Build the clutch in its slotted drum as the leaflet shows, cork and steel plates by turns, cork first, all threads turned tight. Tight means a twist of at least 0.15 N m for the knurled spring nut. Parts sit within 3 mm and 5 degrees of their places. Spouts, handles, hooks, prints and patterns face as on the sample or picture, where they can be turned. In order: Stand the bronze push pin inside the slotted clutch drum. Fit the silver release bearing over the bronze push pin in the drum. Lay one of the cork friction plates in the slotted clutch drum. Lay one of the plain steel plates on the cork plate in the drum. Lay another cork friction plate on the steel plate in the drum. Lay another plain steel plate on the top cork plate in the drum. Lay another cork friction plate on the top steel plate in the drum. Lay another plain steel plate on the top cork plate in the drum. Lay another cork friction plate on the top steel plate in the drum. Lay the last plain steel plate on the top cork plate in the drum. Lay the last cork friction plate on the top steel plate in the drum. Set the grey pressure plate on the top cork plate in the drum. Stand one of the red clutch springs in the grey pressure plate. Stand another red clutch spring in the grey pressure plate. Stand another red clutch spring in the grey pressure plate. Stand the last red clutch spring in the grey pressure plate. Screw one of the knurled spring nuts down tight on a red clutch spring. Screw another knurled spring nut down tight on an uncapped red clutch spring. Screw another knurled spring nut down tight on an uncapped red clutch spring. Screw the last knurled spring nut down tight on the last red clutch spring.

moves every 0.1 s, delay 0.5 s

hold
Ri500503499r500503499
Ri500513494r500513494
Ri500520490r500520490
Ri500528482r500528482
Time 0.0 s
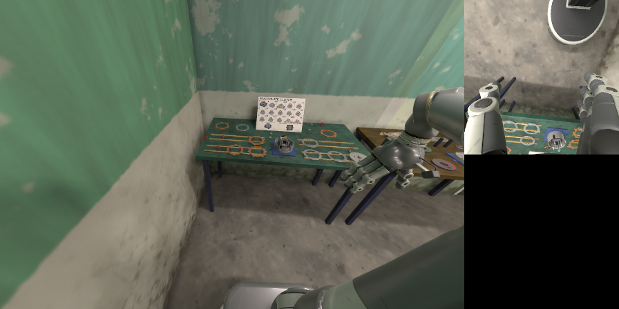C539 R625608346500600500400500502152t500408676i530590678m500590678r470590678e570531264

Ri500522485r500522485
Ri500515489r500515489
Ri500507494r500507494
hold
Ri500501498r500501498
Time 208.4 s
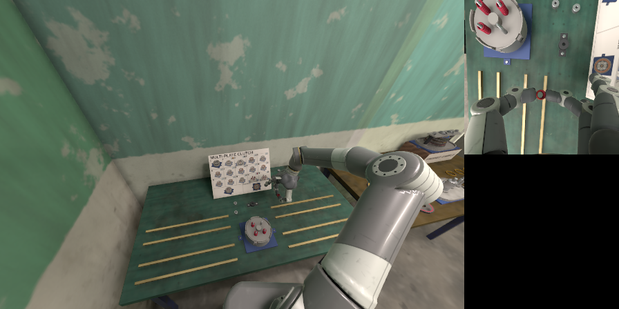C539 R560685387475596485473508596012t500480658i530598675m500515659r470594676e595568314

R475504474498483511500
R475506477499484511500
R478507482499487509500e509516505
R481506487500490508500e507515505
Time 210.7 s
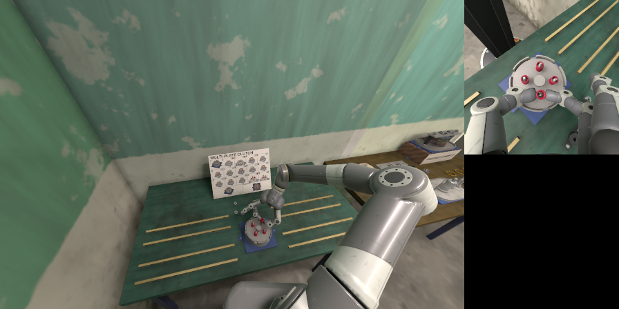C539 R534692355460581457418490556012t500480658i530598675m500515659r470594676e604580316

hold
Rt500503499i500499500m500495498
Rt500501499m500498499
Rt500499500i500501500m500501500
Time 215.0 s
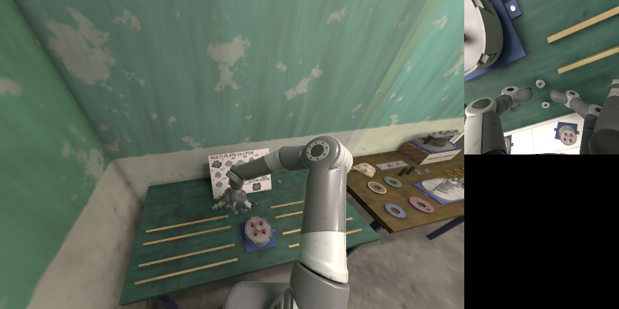C539 R502705381500600500403500523030t500472658i530625657m500526660r470622659e563571337

hold
hold
Rt500505500m500497500r500502498
Rm500496500
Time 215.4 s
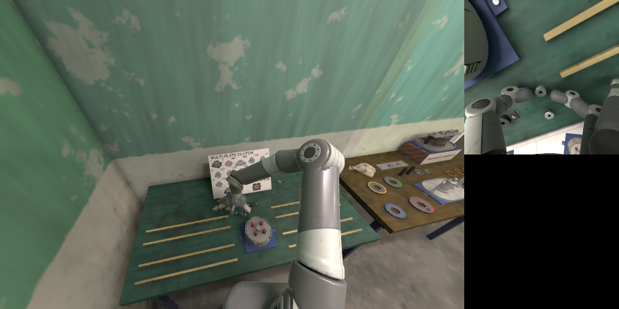C539 R502713381500600500405500530031t500472658i530625657m500526660r470622659e561576340

hold
Rt500503500m500496500
Rt500503500m500496500
Rm500496500
Rt500503500m500496500
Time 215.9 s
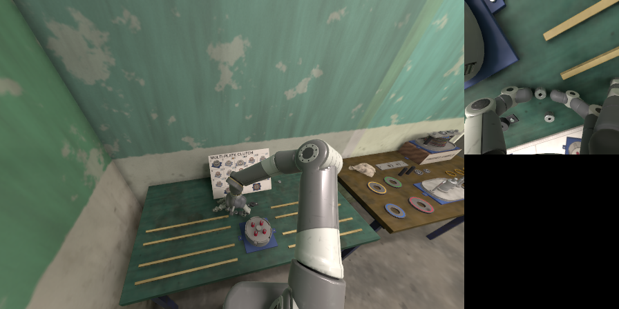C539 R502714381500600500405500530030t500472658i530625657m500525660r470622659e561576341

Rt500503500m500499500
Rt500505497i500497502m500490495r500501499
Rt500512493i500494505m500479488r500498502
Rt500517489i500493506m500471481r500494505
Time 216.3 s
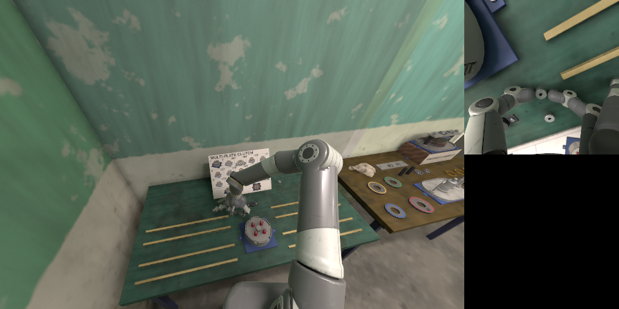C539 R502714381500600500405500530021t500477658i530625657m500520660r470622660e561576341

Ri500492506m500473482r500492506
Rt500518490i500492506m500472482r500490507
R501496499i500492506r500491507
R503491498500499499500i500492505r500492506
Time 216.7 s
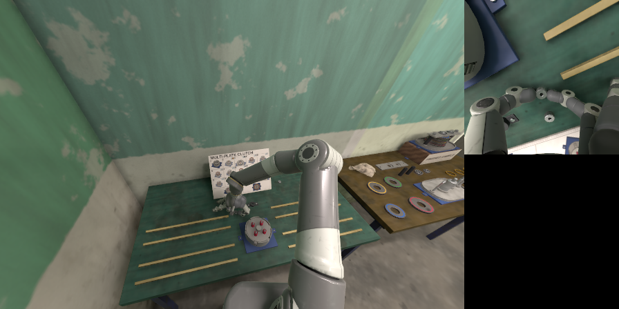C539 R502714381500600500405500530016t500479658i530624658m500518660r470621660e561576341

R506482495500495499500i500492505r500492505
R510474491499490499500i500492505r500496503e512483485
R515471487499485499500i500492505m500471481r500496502e517481481
R519471485500481500500i500492505r500495503
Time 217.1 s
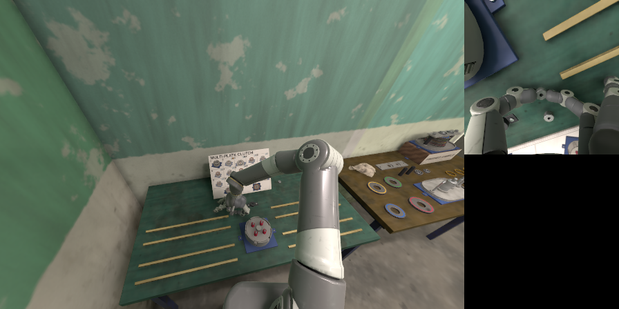C539 R502714381499600500405499530013t500480656i530617663m500517659r470617664e561576341

R520472484500479500500i500492504r500499500
R519473482499479500500
R517477482499480500500i500496502
R517481481499480500500i500497501
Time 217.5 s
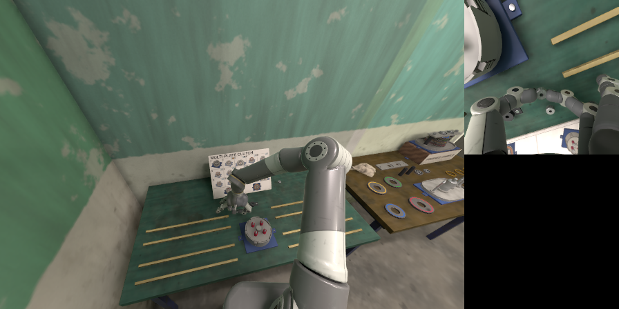C539 R505706379500600500403500522013t500480657i530607670m500517659r470608670e564571336

R515485480499479500500
R513489479500480500500
R511493478500480500500e512492482
R510496477500479499500e512495484
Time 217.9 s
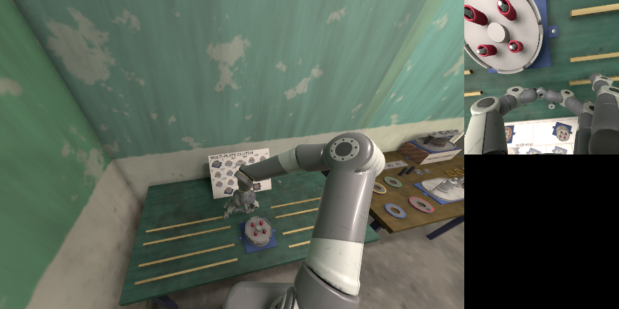C539 R513694372500600500400500492013t500480657i530598675m500517659r470600675e572561325

R509500477499480499500e509496486
R507503476499480500500e507496488
R506505476500481500500e507497490
R505505478500482500500e507498491
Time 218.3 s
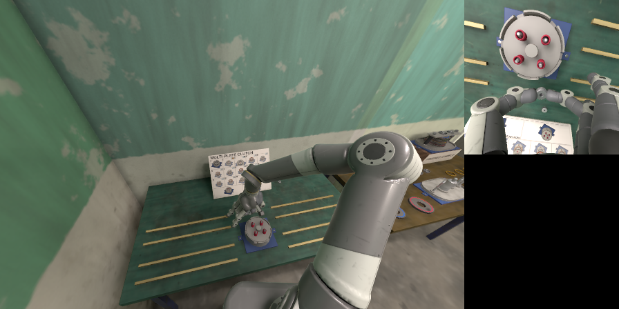C539 R520687363500600500408500461013t500480657i530595676m500517659r470601674e578554314

R505505481499485500500
R503504485499488500500
R502503490500492500500
R501502494500495500500
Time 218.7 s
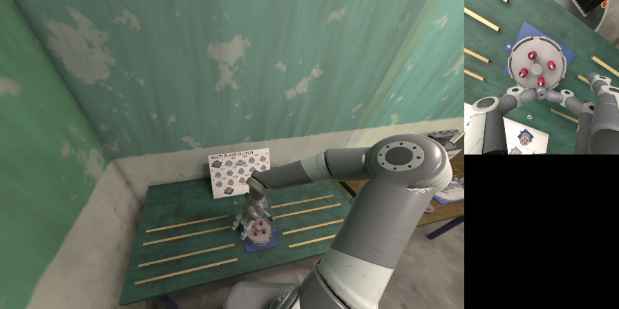C539 R524687352500600500425500434013t500480657i530595676m500517659r470601674e583552308

hold
hold
hold
hold
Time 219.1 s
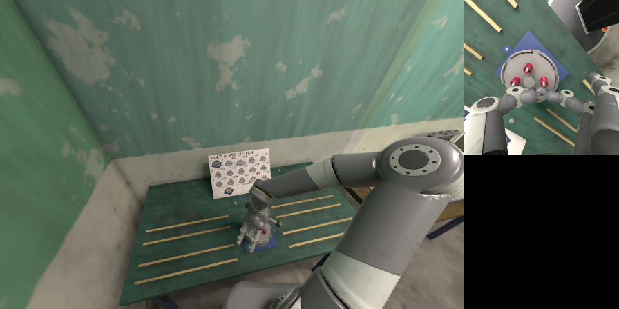C539 R526689344500600500442500418013t500480657i530595676m500517659r470601674e585551304

hold
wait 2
R501501500499500501500
R501503500498500501500
R501503500498500501500
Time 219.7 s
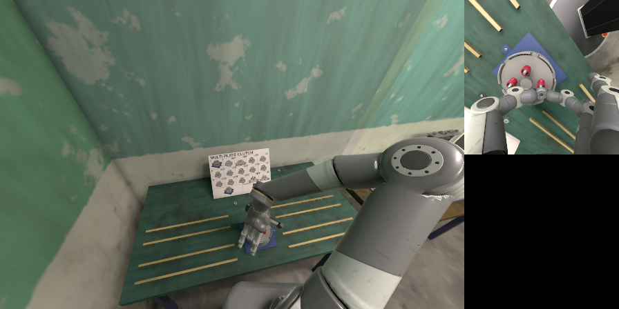C539 R526689342500600500446500416013t500480657i530595676m500517659r470601674e585551304

R500502501
R500503500
R500505500
R500505500
R500504500
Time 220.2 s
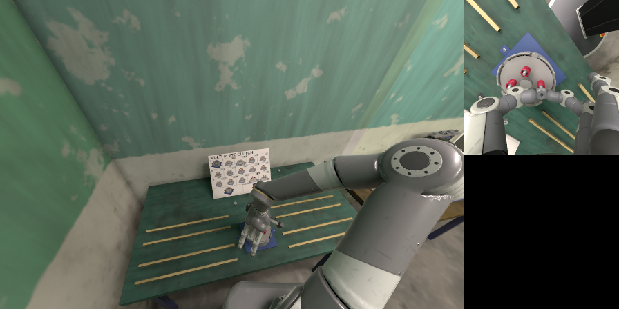C539 R526690342499600498446498416013t500480657i530595676m500517659r470601674e586552305

hold
hold
hold
R500500499501508499500t500514493i500499501m500475484r500506496
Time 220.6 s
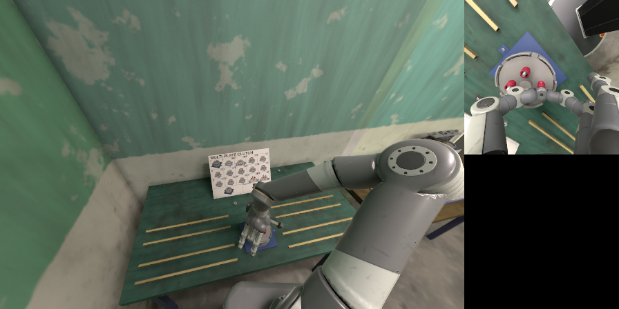C539 R526692343499600497446497416013t500480657i530595676m500517659r470601674e586554306

R500500499502515499500t500511495i500498501m500480488
R499498499502518499500t500507497m500485492
R500496499501518499500t500506498m500487494
R500495499500518500500t500505498m500489495
R500494499500521500500t500504498i500501500m500491495e498495495
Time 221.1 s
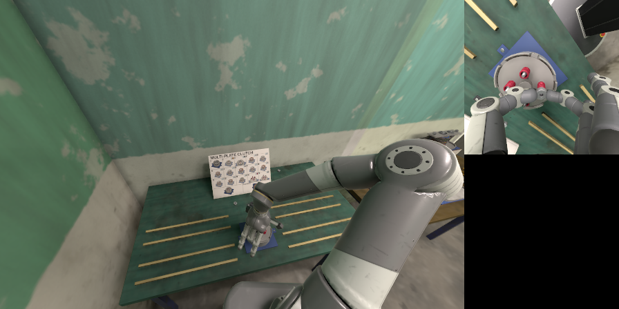C539 R526693343499600498446497416013t500480657i530595676m500517659r470601674e586554307

R500495500500532500500m500492495r500506496e495494496
R500498500500544500500t500503498m500495497e490492497
R500500501500549500500i500501499r500507496
R500500501500550500500
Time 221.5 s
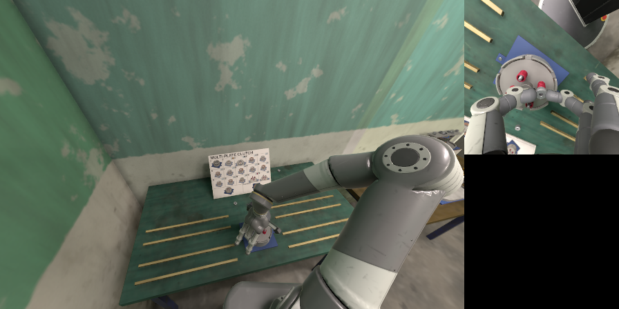C539 R526692342500600500427500432014t500479658i530593677m500517660r470601674e583551306

R500500501500551500500e487492498
R501500501500552500500t500504499m500494497r500503498
R501500501500552500500
R501500500500552500500e485492498
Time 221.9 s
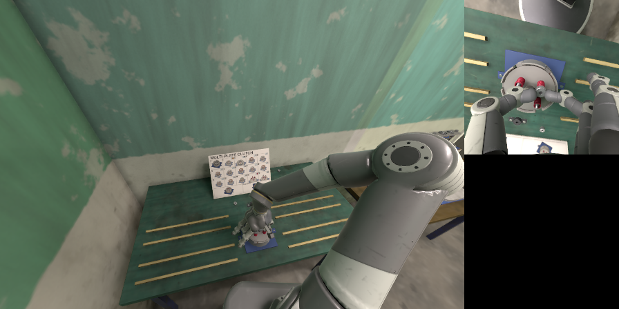C539 R526691342500600500403500474012t500480658i530594677m500515659r470602674e580548304

R501500500500552500500t500503499
R501500500500552500500
R501500500500552500500i500499501
R501500500500552500500e485494497
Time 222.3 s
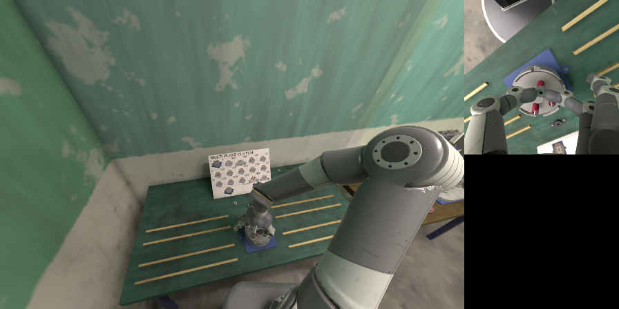C539 R526691343500600500413500549012t500480658i530595676m500516659r470606671e573544304

R501500500500552500500
R502500500500552500500
R501500499500552499500
R501500499500552499500e484495498
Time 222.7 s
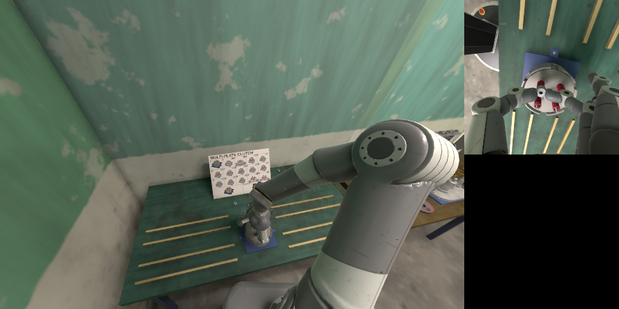C539 R526691343500600500485500599012t500480658i530595676m500516659r470605672e564540302

R501500499500552500500
R501500499500552500500
R501500498500552500500
R500500498500552500500
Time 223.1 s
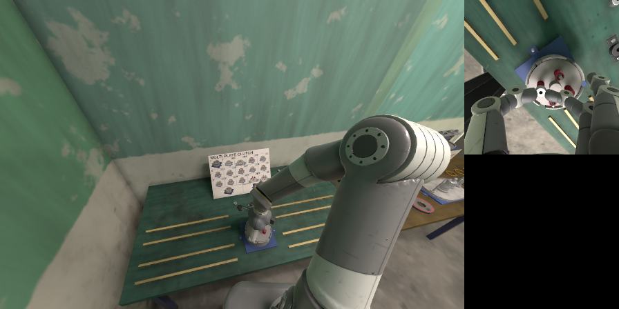C539 R527691343500600500552500585012t500480658i530594677m500516659r470605672e559538301

R500500498500552499500e486498498
R500500499500552499500
R500500499500552500500
R500500499500551500500
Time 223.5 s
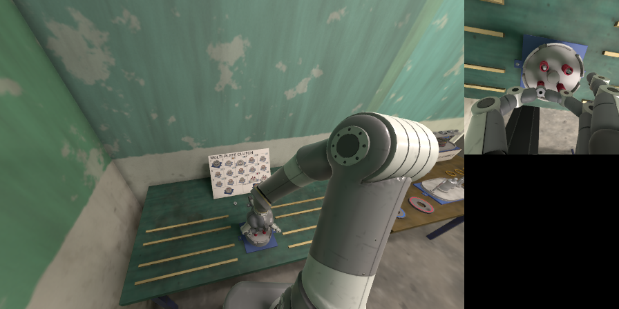C539 R527691343500600500598500522012t500480658i530594677m500515659r470605672e551536300

R500500499500534500500
R500500499500513500500
hold
hold
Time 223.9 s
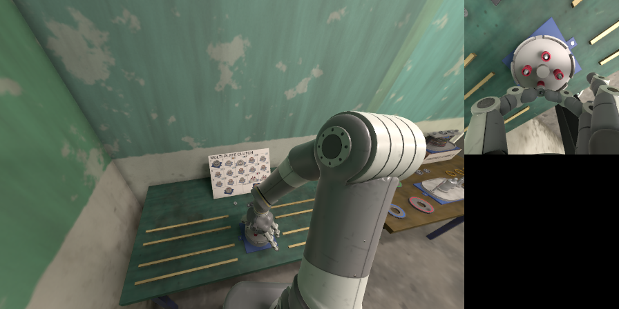C539 R527691342500600500584500445012t500480658i530594677m500515659r470605672e545535299

R500499500t500502499m500497499r500501499
R500498500500498500500t500501500m500499500r500501500
R500498500500497500500t500499500m500501500
R500499500500493500500t500497500m500503500r500502499
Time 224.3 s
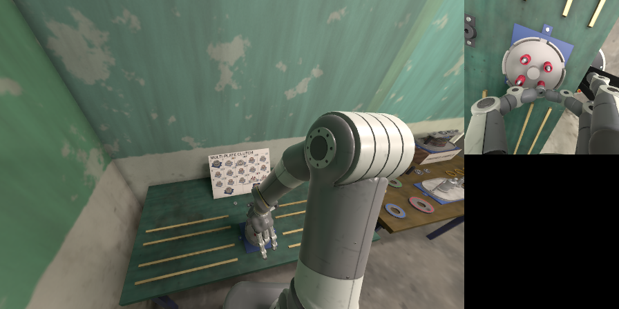C539 R527691342500600500546501411012t500480658i530594677m500515659r470605672e541534298

R501500500500476500500t500496500m500505500
R501500500500458500500i500510495r500507496
R500500500500450500500i500517491m500503500r500511492
R500500501500450500500t500500499i500517491m500502500r500512491
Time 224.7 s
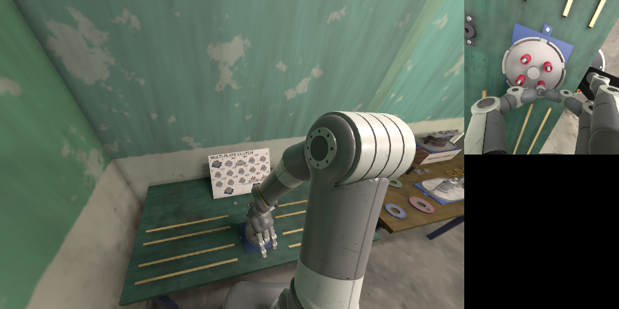C539 R527690342500600500548500412012t500480658i530594677m500515660r470604673e541534298

R500500501500450500500i500516489r500508494
R500500501500449500500i500513491
R500500501500449500500i500510492r500505496
R500500501500450500500i500508493r500505495
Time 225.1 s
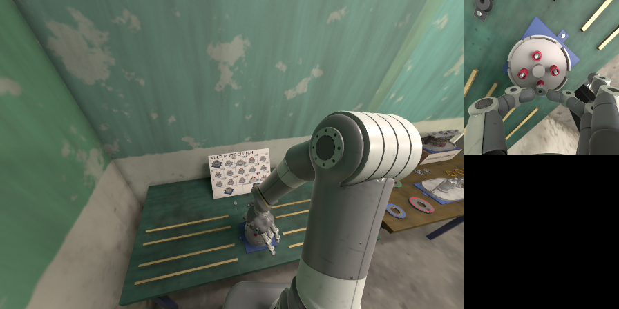C539 R527690342500600500586500450020t500476658i530602673m500520660r470610669e544534298

R500500500500450500500r500505495e517504503
R500500500500450500500r500505496
R500500501500449500500r500505496
R499500501500450500500i500501499
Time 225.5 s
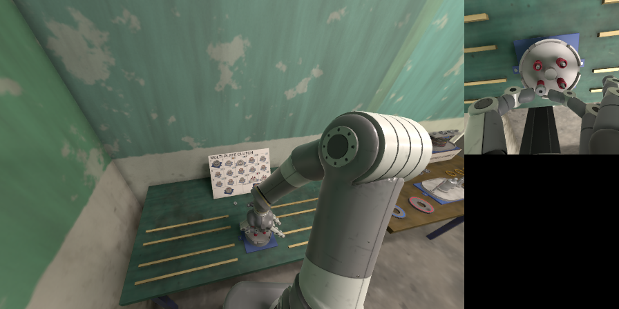C539 R527690343500600500599500516021t500476657i530618662m500521660r470618663e548535299

R499500500500450500500r500505496
R500500499499450500500e520507503
R500500500499450500500
R500500501500450500500
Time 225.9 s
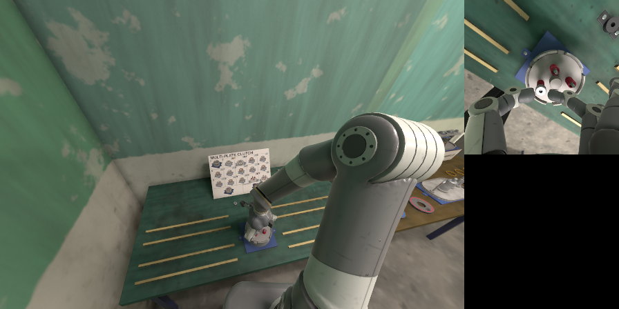C539 R527690343500600500560500580021t500476657i530624657m500521660r470619662e554537300

R499500500500450500500
R499500499500450500500e519508503
R500500500500449500500
R500500499500450500500
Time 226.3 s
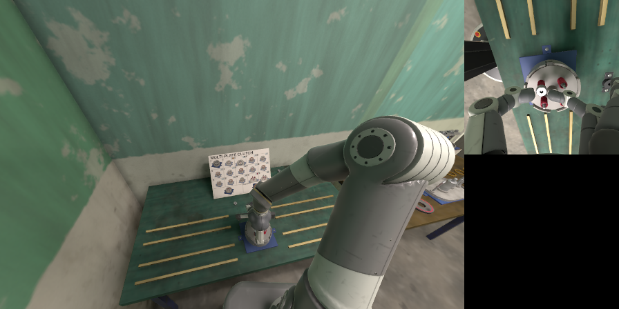C539 R526690343500600500487500599021t500477657i530624657m500521660r470624658e561539301

R499500499500450500500
R500500499500450500500e518510502
R501500499500450500500
R501500499500449500500
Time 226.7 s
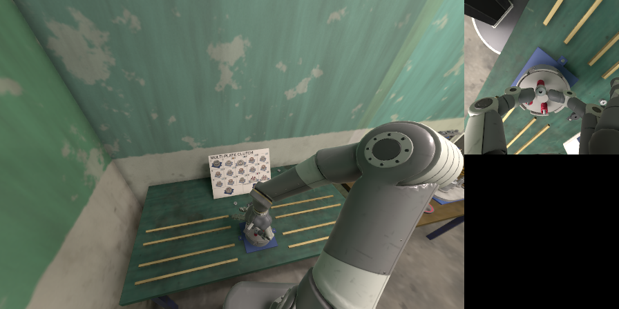C539 R526690343500600500421500561021t500477657i530625657m500521660r470623658e569542302

R499500499500449500500
R500500500500450500500e513510503
R501500500500451500500
R501500500500452500500
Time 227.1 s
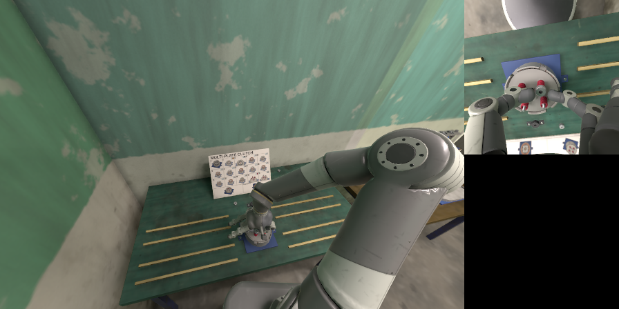C539 R526690343500600500401500489021t500477657i530625657m500521660r470623658e577546303

R500500500500452500500e510508501
R500500499500453499500
R501500500500469500500
R500500500500488500500
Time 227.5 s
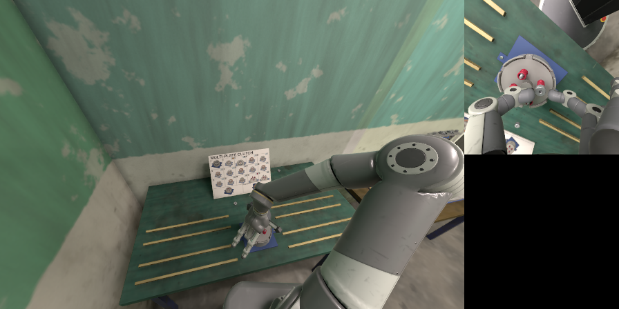C539 R526690342500600500437500422021t500477657i530625657m500521660r470623658e583550304

hold
hold
R500501500t500505500m500495500
R500502500500502500500
